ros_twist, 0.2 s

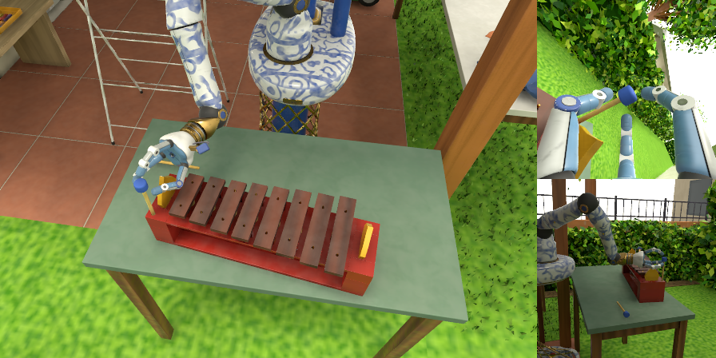R 654 -245 234, 93 -38 2, -33 -79 52, 46, tips 0 -30 146, 28 16 147, -26 15 146. Base. Camera 1114 102 901, -60 -9 -79, -16 99 0

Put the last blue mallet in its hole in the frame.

twist: {linear: {x: -0.099, y: 0.022, z: 0.056}, angular: {x: -0.36, y: 0.36, z: -0.04}}
gripper: {position: 0.045}
thumb: {thumb_x: 0.000, thumb_y: 0.000, thumb_z: 0.000}
index: {index_x: -0.006, index_y: -0.002, index_z: -0.002}
middle: {middle_x: 0.000, middle_y: 0.000, middle_z: 0.000}
cmd_vel: {linear: {x: 0.000, y: 0.000}, angular: {z: 0.00}}
